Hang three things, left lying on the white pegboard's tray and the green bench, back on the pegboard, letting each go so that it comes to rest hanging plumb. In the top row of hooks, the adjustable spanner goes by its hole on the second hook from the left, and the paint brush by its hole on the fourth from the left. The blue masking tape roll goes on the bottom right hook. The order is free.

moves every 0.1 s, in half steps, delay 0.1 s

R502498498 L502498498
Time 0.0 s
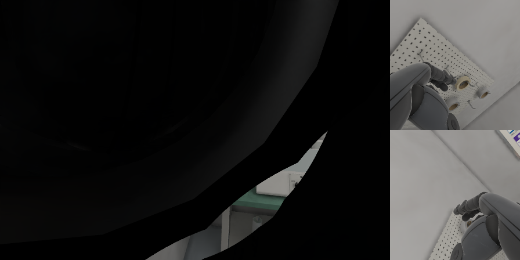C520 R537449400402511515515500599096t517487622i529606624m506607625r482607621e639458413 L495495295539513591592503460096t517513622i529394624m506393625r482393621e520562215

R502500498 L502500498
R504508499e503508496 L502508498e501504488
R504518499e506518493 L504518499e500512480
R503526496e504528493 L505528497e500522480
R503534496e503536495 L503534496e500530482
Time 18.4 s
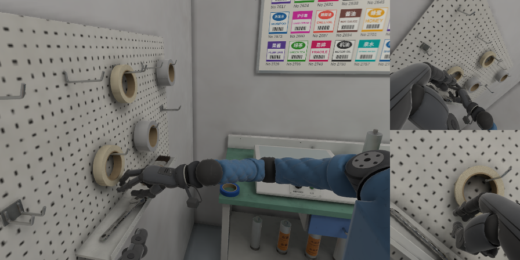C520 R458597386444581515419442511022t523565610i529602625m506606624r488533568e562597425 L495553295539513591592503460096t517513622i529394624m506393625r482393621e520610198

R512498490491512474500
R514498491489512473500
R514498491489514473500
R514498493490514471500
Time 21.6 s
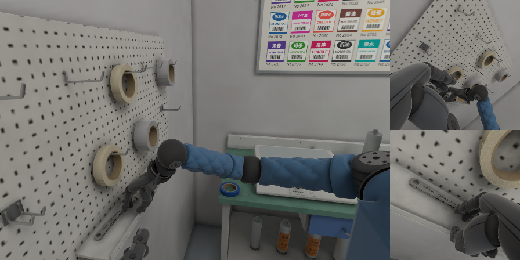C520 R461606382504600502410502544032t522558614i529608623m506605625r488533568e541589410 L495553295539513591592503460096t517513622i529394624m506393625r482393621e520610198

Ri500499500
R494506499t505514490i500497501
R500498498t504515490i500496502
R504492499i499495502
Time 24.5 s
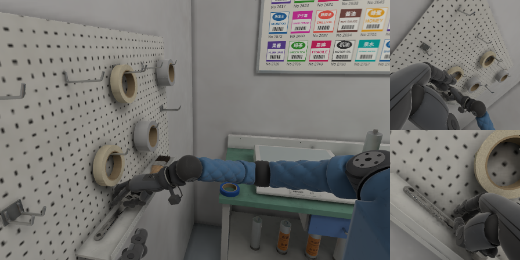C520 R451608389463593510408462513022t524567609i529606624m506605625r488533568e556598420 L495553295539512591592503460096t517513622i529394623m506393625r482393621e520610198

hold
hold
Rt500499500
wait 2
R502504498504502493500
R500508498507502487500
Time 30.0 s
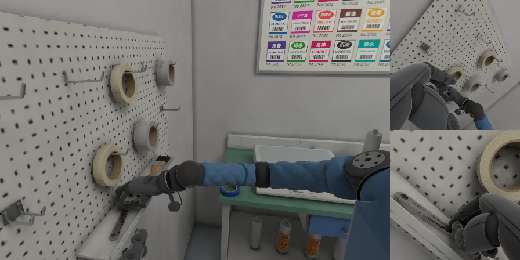C520 R450609388459590515410457512001t523564611i526576628m506587626r488533568e555599420 L495553295539512591592503460096t517513622i529394624m506393625r482393621e520610198

Ri500504500m500504499
Ri501511500m500512500
Ri501513500m500512500
Ri501513499m500512499
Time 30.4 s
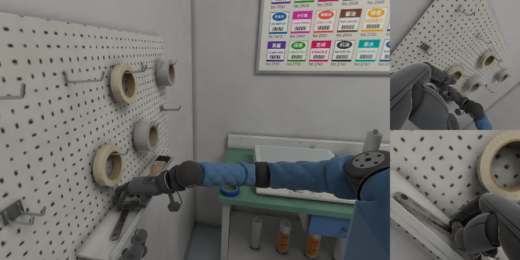C520 R450609389460590515410458512011t523563611i527584628m506597626r488533568e555599419 L495553295539512591592503460096t517513622i529394623m506393625r482393621e520610198

Ri501512498m500509499
Ri501512497
Ri501511497
hold
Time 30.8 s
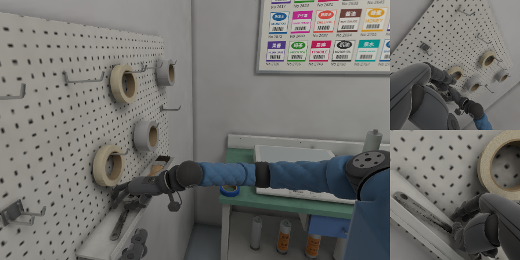C520 R450609389460590515410458512022t523563611i528599625m506605625r488533568e555599419 L495553295539512591592503460096t517513622i529394623m506393625r482393621e520610198

Ri500503500
hold
Ri500501500
Ri500504499
hold
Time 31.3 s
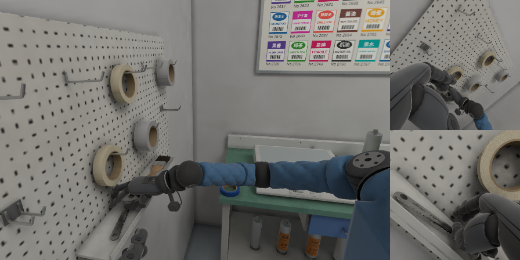C520 R450609389459590515410458512025t523563611i529605624m506606625r488533568e555599419 L495553295539512591592503460096t517513622i529394624m506393625r482393621e520610198

Ri500502499
R509494506493498496500i500501500
R516492514482492490500
R518492512481486484500
R519494506490482478500
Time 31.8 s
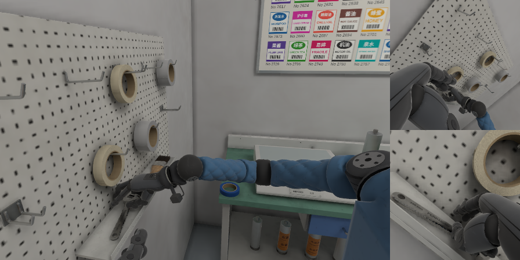C520 R453608390466594504407466510026t523563611i529606624m506606625r488533568e557596422 L495553295539512591592503460096t517513622i529394624m506393625r482393621e520610198

R514500501497484477500
R508506500498488481500i500499500
R500510498
R496508501500500502500i500499501
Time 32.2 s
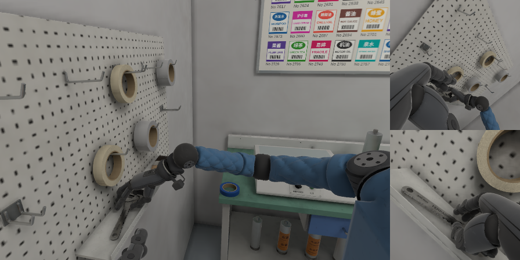C520 R454610390478598499402478502025t523563611i529605624m506606625r488533568e556593422 L495553295539512591592503460096t517513622i529394624m506393625r482393621e520610198

R494506501500508508500i500498501
R494504501502514511500t500500499i500498501
R493504496502516511500i500501500
R493506496502518511500t500499500
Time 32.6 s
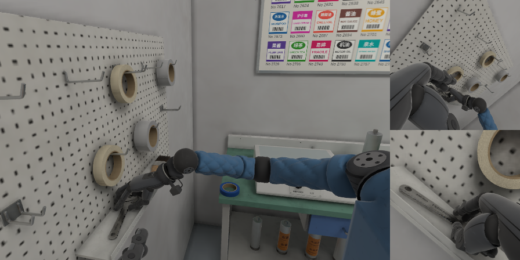C520 R452612390472596502405472510024t523564610i529603624m506606625r488533568e556596421 L495553295539513591592503460096t517513622i529394623m506393625r482393621e520610198

R494504499500516508500t500499500
R498500500501512506500t500500499
R500498500501508504500t500501499
Rt500502499
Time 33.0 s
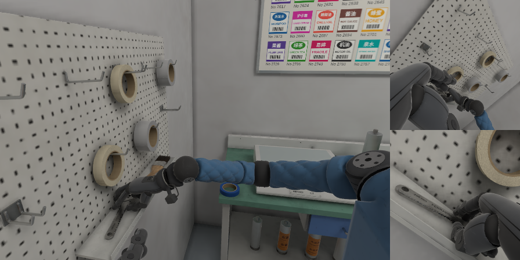C520 R451612390467594506408467519025t523563609i529604624m506606625r488533568e555598420 L495553295539512591592503460096t517513622i529394623m506393625r482393621e520610198

Rt500503499
hold
Rt501503500
Rt501501501
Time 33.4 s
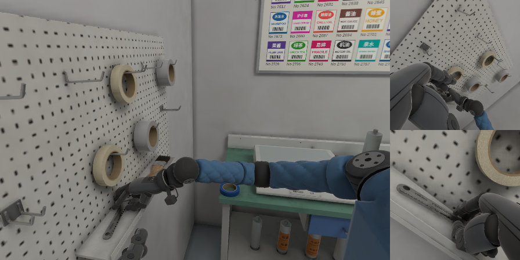C520 R451612390467594506408467519022t523566609i529604624m506606625r488533568e555598420 L495553295539512591592503460096t517513622i529394624m506393625r482393621e520610198

Rt501499502
Rt500496502
R502498498
Rt499497501
R502500498500498502500t498497501
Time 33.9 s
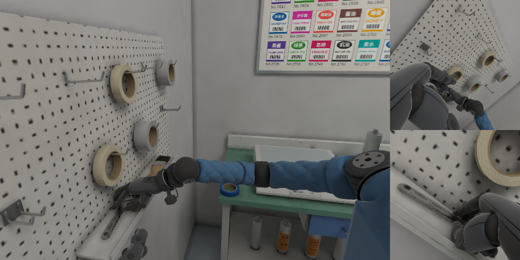C520 R451612390467594506408467519024t523564611i529604624m506606625r488533568e555598420 L495553295539512591592503460096t517513622i529394624m506393625r482393621e520610198

R502504500501494504500t497497501
R504504501
Rt498497501m500501500
hold
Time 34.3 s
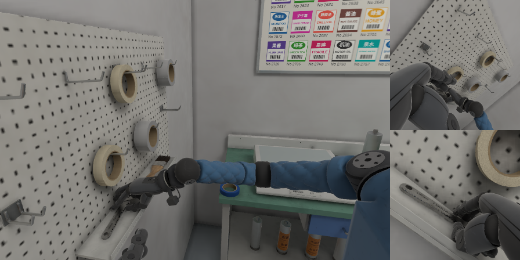C520 R451613390465594505408465517025t522564609i529604624m506606625r488533568e556599420 L495553295539512591592503460096t517513622i529394624m506393625r482393621e520610198

Rt500498500
Rt502498501
R504502503498500498500t503499502
R505502503499500494500
R506502501499500494500t502499503
Rt500498504
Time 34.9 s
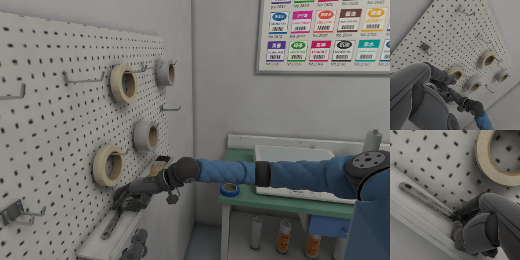C520 R451613391468595505407467517024t525565609i529604624m506606625r488533568e556598420 L495553295539512591592503460096t517513622i529394624m506393625r482393621e520610198

Rt498496504i500502499m500499500
Rt495495503
Rt495495502
Rt495496501
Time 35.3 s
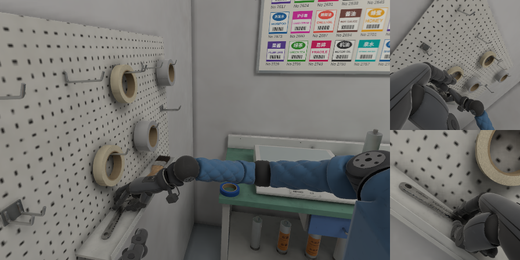C520 R451612390468595505407468517023t522565610i529603624m506606625r488533568e556598420 L495553295539512591592503460096t517513622i529394624m506393625r482393621e520610198

Rt496495501
R502498500500500500500t498495502
Rt501496501
Rt503497501i500503499
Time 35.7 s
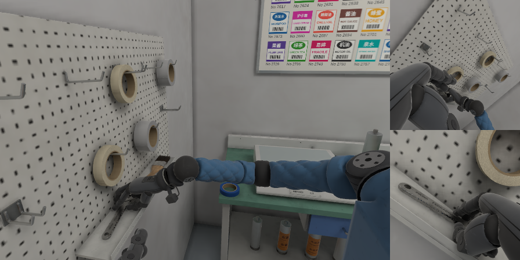C520 R451612391468595505407468517025t520563609i529603625m506605625r488533568e556598420 L495553295539512591592503460096t517513622i529394624m506393625r482393621e520610198

R504498499t504500501
Rt504502501m500501500
Rt504503501i500503499m500493501
Rt502503501i499493502
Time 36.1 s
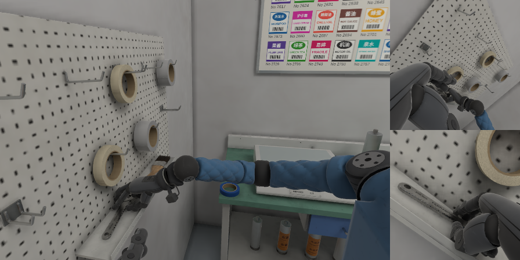C520 R451612391468595504407468517024t525564610i529605624m506605625r488533568e556598420 L495553295539512591592503460096t517513622i529394623m506393625r482393621e520610198

Rt500502501i499493502m500493501
Rt497499501m500493501
Rt495497501i499493502
Rt495496501
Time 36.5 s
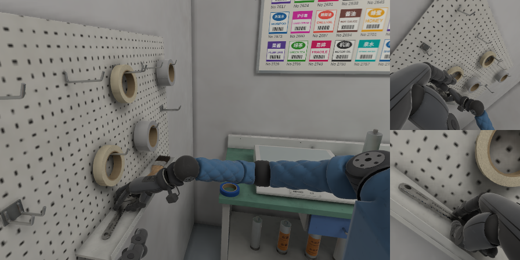C520 R451612390468594505407467517019t524565611i528599626m506601625r488533568e556598420 L495553295539512591592503460096t517513622i529394624m506393625r482393621e520610198

Rt495496501
Rt496495501
Rt498496501m500496500
Rt501498500m500496500
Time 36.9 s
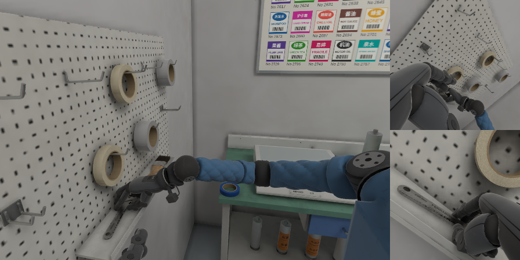C520 R451612390467594505407467517020t519561611i528596627m506599626r488533568e556598420 L495553295539512591592503460096t517513622i529394624m506393625r482393621e520610198

Rt505501498m500496500
Rt505505497m500496500
Rt506508496
Rt504509496
Rt502508498
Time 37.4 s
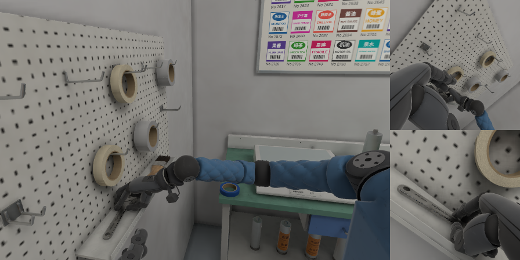C520 R451612390467594505407467517017t525564610i528596626m506599625r488533568e556598420 L495553295539512591592503460096t517513622i529394624m506393625r482393621e520610198

Rt499507498
Rt496505499
Rt495502499i500495501
Rt494499499
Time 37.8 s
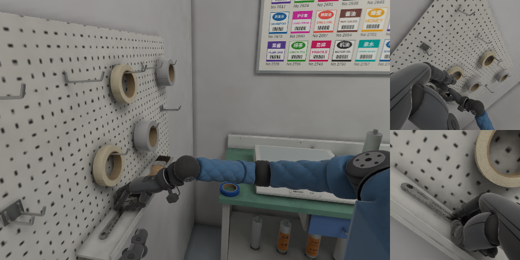C520 R451612390467594505407467517015t524567611i528598626m506599625r488533568e556598420 L495553295539512591592503460096t517513622i529394624m506393625r482393621e520610198

Rt493493502i500494501
Rt494493504i500501500m500499500
Rt498492506
Rt503493507m500501500
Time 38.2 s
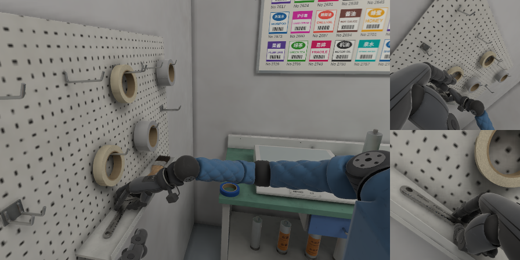C520 R451612390467594505407467517018t518563612i528597626m506599625r488533568e556598420 L495553295539512591592503460096t517513622i529394624m506393625r482393621e520610198

Rt505494506
R502504500t505495506
Rt505493506
Rt505491506
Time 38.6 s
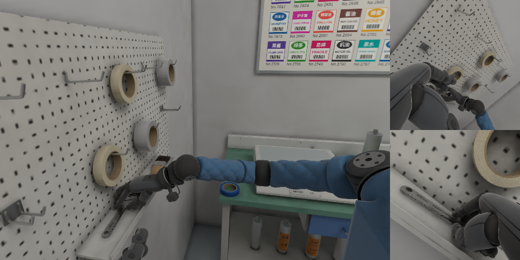C520 R451611391467594505407467517019t523564615i528599626m506600625r488533568e556598420 L495553295539513591592503460096t517513622i529394624m506393625r482393621e520610198

Rt503489505
Rt500492502
Rt495493502
Rt492493501
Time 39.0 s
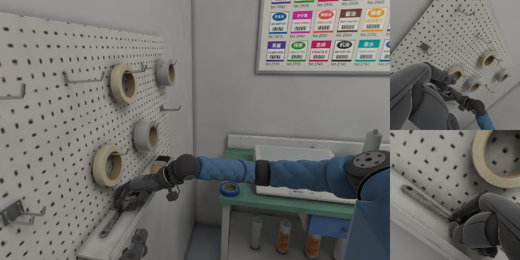C520 R451611391467594505407467517020t526563614i528599626m506600625r488533568e556598420 L495553295539513591592503460096t517513622i529394624m506393625r482393621e520610198

Rt492493502
Rt491493502
Rt493494503i500504499m500490501
Rt497495504i499492502m500490500
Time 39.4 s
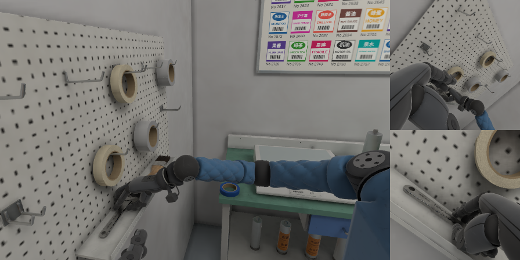C520 R451612390467594504407467517021t519562612i528599626m506600625r488533568e556598420 L495553295539512591592503460096t517513622i529394624m506393625r482393621e520610198

Rt502496505i499490502m500492501
Rt506498504m500492501
Rt507501503i499490501
Rt507501502i499490501
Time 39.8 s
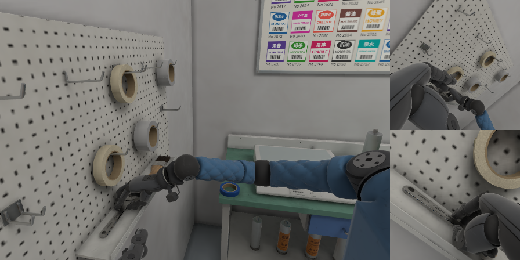C520 R451611391467594505407467517016t520562614i528594627m506594627r488533568e556598420 L495553295539513591592503460096t517513622i529394623m506393625r482393621e520610198

Rt507501502i499490501
Rt505500501
Rt502499501
Rt498499501
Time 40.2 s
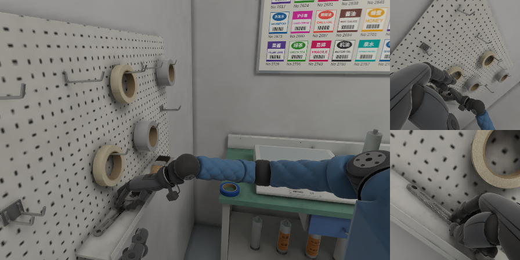C520 R451611391467594505407467517014t525563616i528594627m506593627r488533568e556598420 L495553295539513591592503460096t517513622i529394623m506393625r482393621e520610198

hold
hold
hold
R502506498499500494500
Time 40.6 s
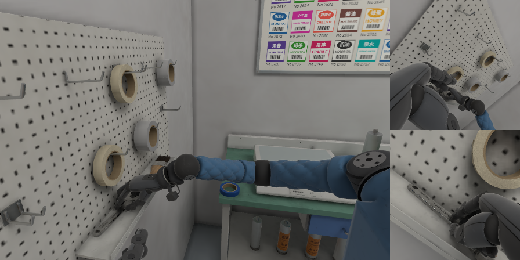C520 R451611391467594504407467517014t524563616i528594627m506593627r488533568e556598420 L495553295539512591592503460096t517513622i529394624m506393625r482393621e520610198

R502502498500500492500
R502498498500500492500
R504496499500500492500
R504492499
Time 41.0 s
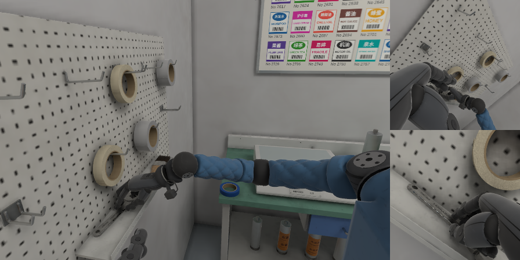C520 R451610391471596504406471517015t524561617i528594627m506592627r488533568e554596420 L495553295539512591592503460096t517513622i529394624m506393625r482393621e520610198

R504490501
R502488500500500502500t500503499
R502488500m500496500
R504492501502500502500m500496500
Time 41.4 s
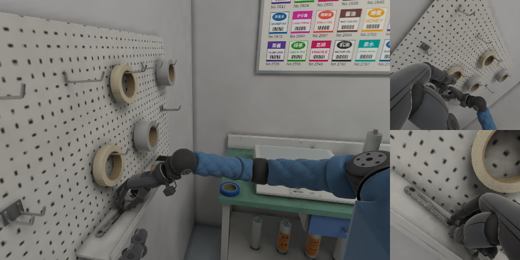C520 R451608390472596504406472517012t523560618i527588628m506589627r488533568e553595420 L495553295539512591592503460096t517513622i529394624m506393625r482393621e520610198

hold
Rt500502499i500496500
hold
R502494498i500496500m500498500
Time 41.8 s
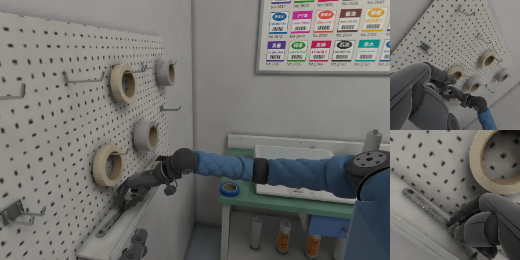C520 R451608391471596504406471517009t523561618i527586628m506587627r488533568e554595420 L495553295539512591592503460096t517513622i529394624m506393625r482393621e520610198

R506478499i499495500m500497500
R513464505498500498500t500501500i499494500m500497500
R519468525500500490500i500496500
R524480542501502484500i500497500
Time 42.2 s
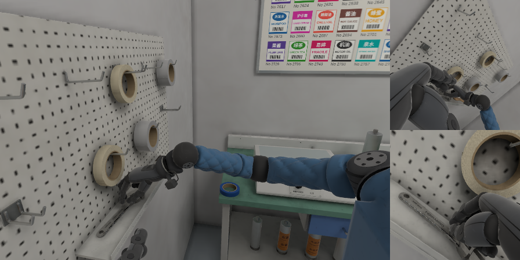C520 R453603393475597504405474517003t523562618i526580628m506584627r488533568e554592421 L495553295539512591592503460096t517513622i529394623m506393625r482393621e520610198

R516490530500502490500
R506496509
hold
hold
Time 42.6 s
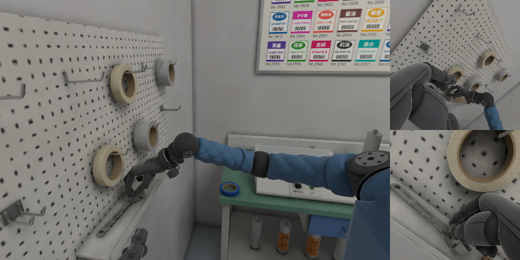C520 R455602397479598504404479518002t523562618i526578628m506583627r488533568e554590422 L495553295539513591592503460096t517513622i529394624m506393625r482393621e520610198

Rt499494500i501506499m500492498r500502507
Ri501513499m500491500
Rt499494500i501513499m500488497r500502508
Rt498489503i501513499m500488497r500503508
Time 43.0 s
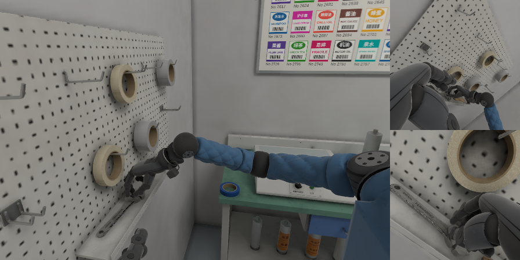C520 R455602397479598505404479518008t522557618i527589627m506574626r488535575e554590422 L495553295539512591592503460096t517513622i529394624m506393625r482393621e520610198

Rt497486503i501509498m500488496r500503508
Rt497485504i501508499m500488496r500503508
R504498501t497484503i501506499m500489495r500504507
Rt497483503m500489495r500504507
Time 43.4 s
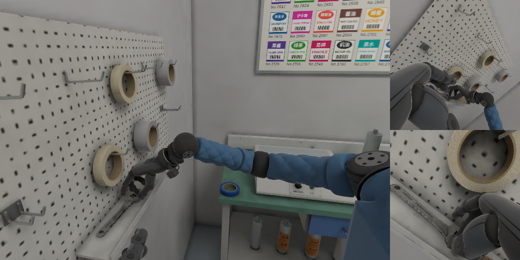C520 R455602397479598505404479518022t519541622i528600625m506559621r487538585e554590422 L495553295539512591592503460096t517513622i529394624m506393625r482393621e520610198

Ri501506498m500490494r500505507
Rm500490494r500505507
Rm500490493r500506507
Rm500491493r500506507
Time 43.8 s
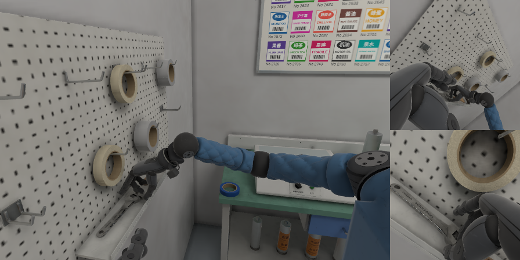C520 R455602397479598505404479518031t517529624i529605624m506547613r487545593e554590422 L495553295539512591592503460096t517513622i529394624m506393625r482393621e520610198

Rm500491493r500507507
R505496507501500496500m500492492r499507506
R509494514499502494500m500492492r499508506
R510492519499502494500m500493492r499508506
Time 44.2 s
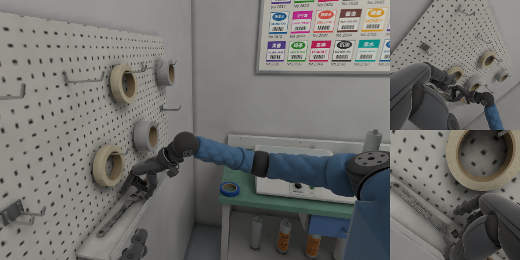C520 R456602399482598505404481519026t517528624i529605624m506536604r486553601e554590423 L495553295539512591592503460096t517513622i529394623m506393625r482393621e520610198

R509492516499502494500m500493491r499508505
R506494509m500495492r499509505
R504496503500500498500m500497494r499509504
Rm500498495r499510504
